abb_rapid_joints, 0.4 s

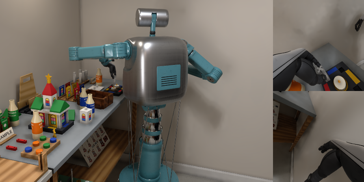R joints -44 34 24 144 31 -64 16, 249 -350 0, -9 0 -100, 100 0 -9, 96, tips 15 -12 123, 21 106 124, 4 106 125. L joints 85 48 -93 111 78 -42 26, 450 88 100, -20 -20 -96, -72 69 1, 16, tips 15 -25 124, 16 -69 126, 7 -43 73. Torso joints 319. Base. Camera -1434 977 664, 82 -48 -31, -49 -87 4
T_ROB_R: MoveAbsJ [-44.5,33.7,23.6,143.7,30.9,-63.9,16.1], vmax, fine, tool0;
T_ROB_R: g_MoveTo 96.0;
T_ROB_R: Set_thumb [15.0,-12.0,123.1];
T_ROB_R: Set_index [21.2,105.6,124.3];
T_ROB_R: Set_middle [4.0,106.3,125.3];
T_ROB_L: MoveAbsJ [84.8,48.0,-93.4,111.4,77.8,-42.0,26.2], vmax, fine, tool0;
T_ROB_L: g_MoveTo 16.3;
T_ROB_L: Set_thumb [15.1,-24.9,124.4];
T_ROB_L: Set_index [15.6,-69.3,125.6];
T_ROB_L: Set_middle [6.7,-43.2,72.6];
Set_torso [318.7];
Set_base [0.0,0.0,0.0];

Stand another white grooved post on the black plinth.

T_ROB_L: MoveAbsJ [85.8,48.2,-92.8,111.9,78.9,-43.1,26.1], vmax, fine, tool0;
T_ROB_L: g_MoveTo 16.2;
T_ROB_L: Set_thumb [15.3,-25.3,124.5];
T_ROB_L: Set_index [15.6,-69.2,125.5];
T_ROB_L: Set_middle [6.6,-43.4,73.0];
Set_base [-0.2,0.1,0.0];
